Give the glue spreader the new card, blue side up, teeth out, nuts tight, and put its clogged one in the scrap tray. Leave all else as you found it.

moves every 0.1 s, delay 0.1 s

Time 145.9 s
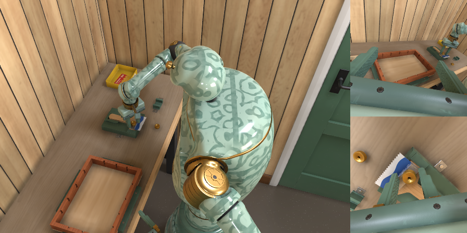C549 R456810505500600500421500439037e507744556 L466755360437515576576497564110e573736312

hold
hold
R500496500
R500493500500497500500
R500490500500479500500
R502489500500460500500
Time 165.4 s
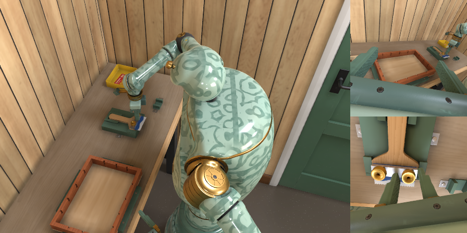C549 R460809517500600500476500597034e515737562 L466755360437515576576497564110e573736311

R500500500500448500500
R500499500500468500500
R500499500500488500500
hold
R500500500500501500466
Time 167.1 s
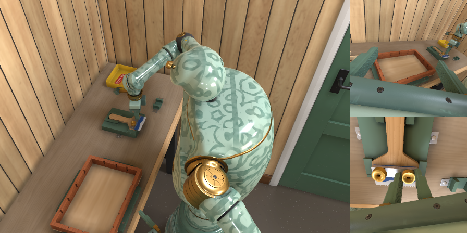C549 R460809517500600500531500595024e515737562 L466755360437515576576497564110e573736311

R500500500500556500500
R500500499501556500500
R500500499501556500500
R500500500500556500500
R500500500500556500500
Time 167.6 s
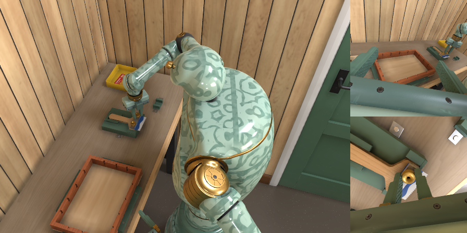C549 R460809517500600500598500521024e515737562 L466755360437515576576497564110e573736311

R500500500501555500500
R500500500501556500500
R500500500500555500500
R500500500500556500500
R500500500500556500500
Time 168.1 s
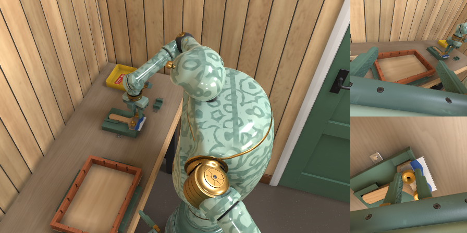C549 R460809517500600500575500433024e514737562 L466755360437515576576497564110e573736311

R500500500500555500500
R500500500500556500500
R500500501501556500500
R500500501501556500500
R500500501501556500500
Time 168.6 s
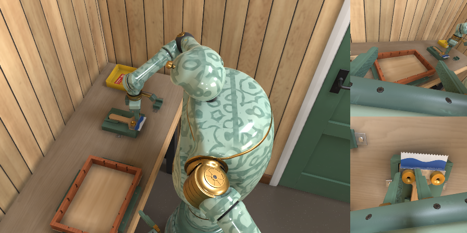C549 R460809517500600500480500402024e514737562 L466755360437515576576497564110e573736311

R500500501501556500500
R500500501501556500500
R500500501501555500500
R501501500501552500510
R501501500500533500500
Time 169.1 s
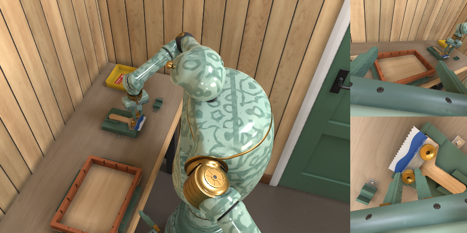C549 R460809517500600500406500467024e514736562 L466755360437515576576497564110e573736311

R501500500500512500500
hold
hold
hold
R500500500500477500500
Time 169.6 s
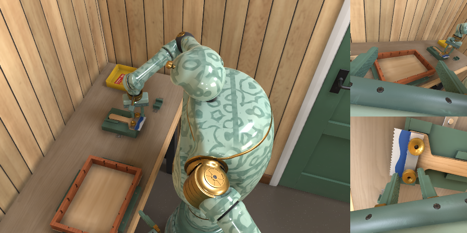C549 R460809517500600500401500486034e515736562 L466755360437515576576497564110e573736311

R500500500500454500500
R500500500500445500500
R500500500500444500500
R500500500500444500500
R500499500500445499500
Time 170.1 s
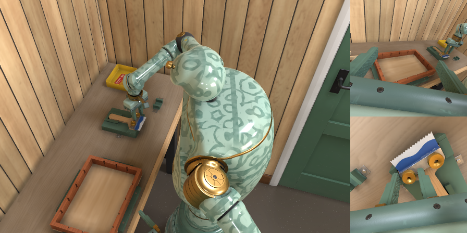C549 R460810517500600500455500411034e515736562 L466755360437515576576497564110e573736311

R500499500500445499500
R500500500500444500500
R500500500500444500500
R500500500500445500500
R500500500500444500500
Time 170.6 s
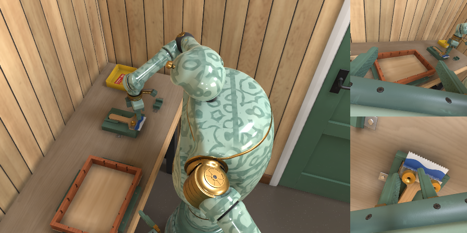C549 R460809517500600500554500416034e514737562 L466755360437515576576497564110e573736311

R501500500500444499500
R501499500500445499500
R500499500499445500500
R500500500499444500500
R500500500500445500500
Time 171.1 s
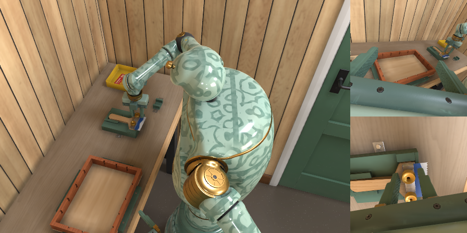C549 R460809517500600500600500504034e515737562 L466755360437515576576497564110e573736311

R500500500500444500500
R500500500500444500500
R500500500500445500500
R500499500500445500500
R500499500500444500500
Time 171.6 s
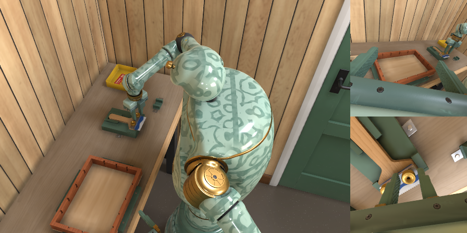C549 R460809517500600500546500589034e515737562 L466755360437515576576497564110e573736311

R500500500500444500500
R501500500500445500500
R501500500499445500500
R500499500499444500500
R500499500500448500500
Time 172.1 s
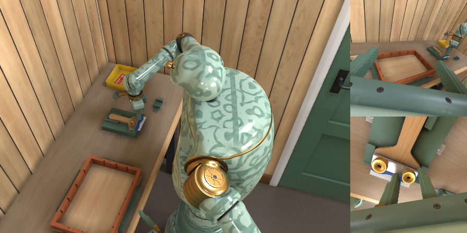C549 R460809517500600500438500579034e515737562 L466755360437515576576497564110e573736311

R500500500500468500500
R500500500500489500500
hold
R500499500500500500466
hold
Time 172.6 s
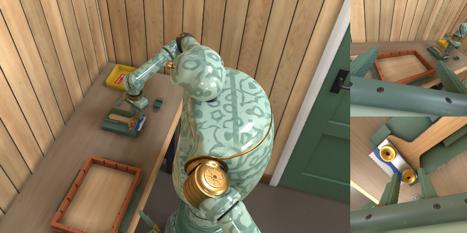C549 R460809517500600500425500566024e515737562 L466755360437515576576497564110e573736311

hold
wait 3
R500500499500523500500
R500500499500546500500
R500500499500556500500
R500500500500556500500
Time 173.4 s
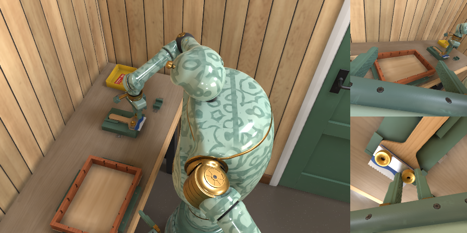C549 R460809517500600500460500591024e515737562 L466755360437515576576497564110e573736311

R500500500500556500500
R500500500501555500500
R500500499501555500500
R500500499500556500500
R500500500500556500500
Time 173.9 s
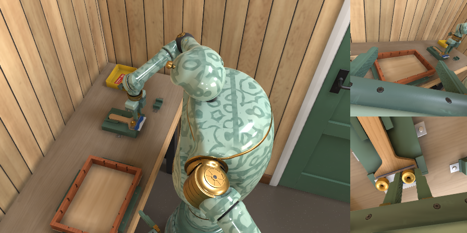C549 R460809517500600500567500574024e515737562 L466755360437515576576497564110e573736311

R500500500500556500500
R500500500501556500500
R500500500501556500500
R500500500500555500500
R499500500500556500500
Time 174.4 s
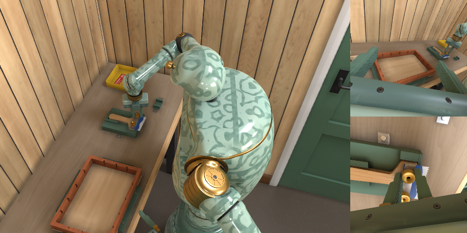C549 R460810517500600500598500479024e514737562 L466755360437515576576497564110e573736311

R499500500500556500500
R500500500500555500500
R500500500500556500500
R500500500500555500500
R500500500500555500500
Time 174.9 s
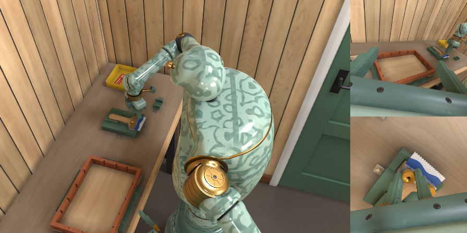C549 R460810517500600500541500409024e514737562 L466755360437515576576497564110e573736311

R500500500500556500500
R500500500500556500500
R500500500501556500500
R500500500501556500500
R500500500500555500500
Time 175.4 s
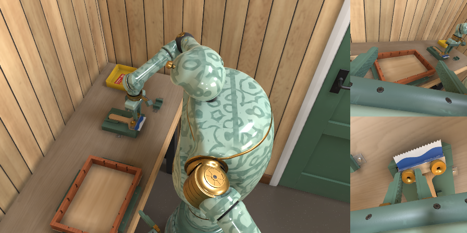C549 R460809517500600500442500419024e514737562 L466755360437515576576497564110e573736311

R501500500500555500500
R501500500500552500510
R500500500500533500500
hold
hold
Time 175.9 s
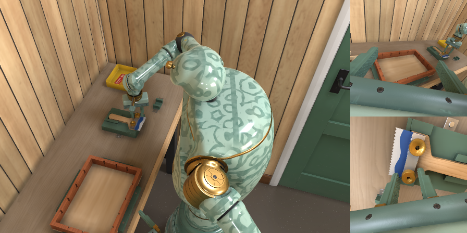C549 R460810517500600500401500486034e514737562 L466755360437515576576497564110e573736311

hold
R501500500500500500500
hold
hold
hold
R500499500500477500500
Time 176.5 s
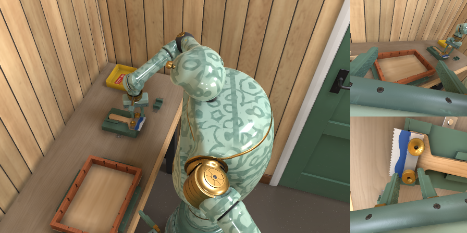C549 R460810517500600500402500482034e514737562 L466755360437515576576497564110e573736311

R500499500500454500500
R500500500500446500500
R500500500500446500500
R500500500500446500500
R500500500500445499500
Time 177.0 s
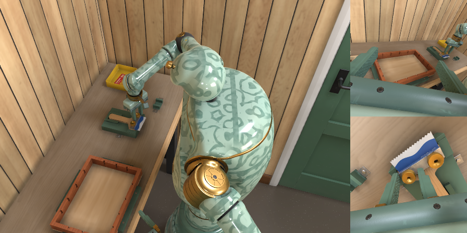C549 R460810517500600500462500407034e515737562 L466755360437515576576497564110e573736311

R500500500500445499500
R500499500500446500500
R500499500500446500500
R500500500500445500500
R500500500500445500500
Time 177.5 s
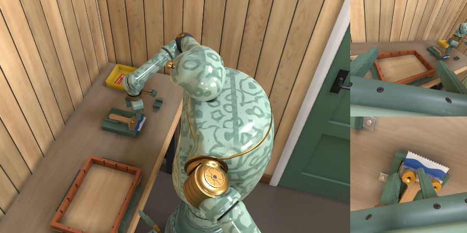C549 R460810517500600500552500414034e514737562 L466755360437515576576497564110e573736311

R501500500500446500500
R501500500500445500500
R500500500500445499500
R500499500500445499500
R500499500500445500500
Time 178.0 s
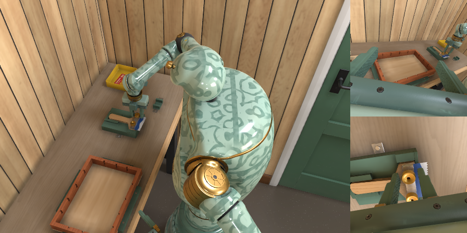C549 R460810517500600500600500500034e514737562 L466755360437515576576497564110e573736311

R500500500500445500500
R500500500500446500500
R500500500499446500500
R500500500499445500500
R500500500500445500500
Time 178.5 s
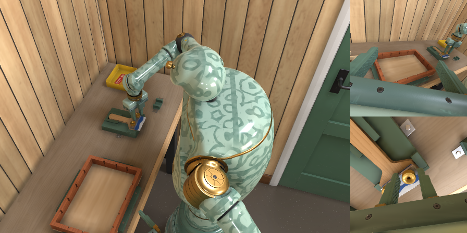C549 R460810517500600500552500585034e515737562 L466755360437515576576497564110e573736311

R500499500500445500500
R500499500500445500500
R500499500500445500500
R501500500500446500500
R501500500500449500500
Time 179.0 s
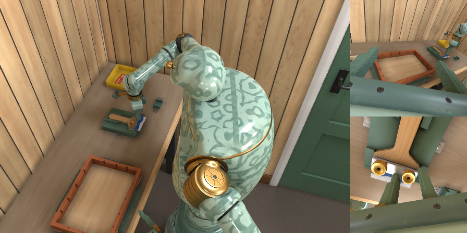C549 R460810517500600500454500589034e515737562 L466755360437515576576497564110e573736311

R500500500500468500500
R500500500500488500500
hold
R500499500500500500466
hold
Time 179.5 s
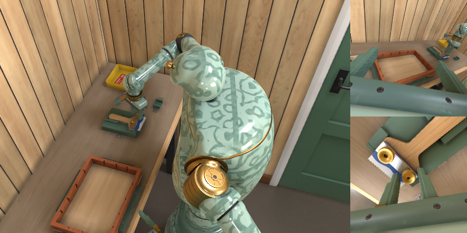C549 R460810517500600500430500572024e515737562 L466755360437515576576497564110e573736311

hold
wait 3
R500500500500524500500
R500500500500547500500
R500500500500554500500
R500499500500554500500
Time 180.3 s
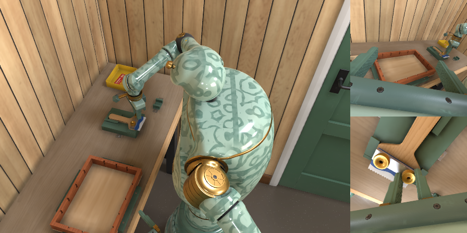C549 R460810517500600500478500597024e514737562 L466755360437515576576497564110e573736311

R500499500500556500500
R500500500500556500500
R500500500500556500500
R500500500501555500500
R500500500501555500500
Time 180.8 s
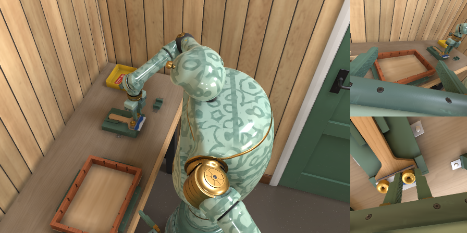C549 R460810517500600500566500575024e514737562 L466755360437515576576497564110e573736311

R500500500501555500500
R501500500500556500500
R501500500500556500500
R500500500501555500500
R500500500501555500500
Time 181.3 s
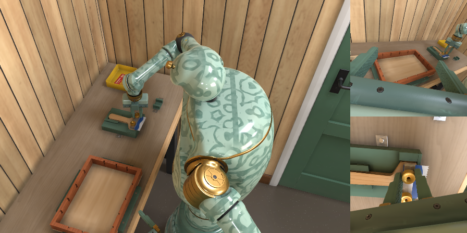C549 R460810517500600499598500482024e514737562 L466755360437515576576497564110e573736311

R500500500500556500500
R500500500500556500500
R500499500501555500500
R500500500501555500500
R500500500500556500500
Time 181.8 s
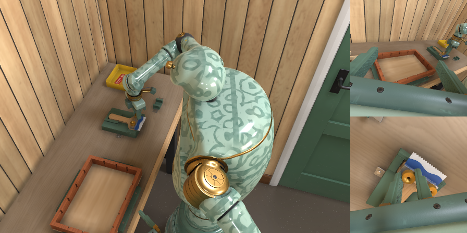C549 R460810517500600500535500406024e514737562 L466755360437515576576497564110e573736311

R500500500500556501500
R500500500500555500500
R500500500500555500500
R500500500501556500500
R501500500501552500500
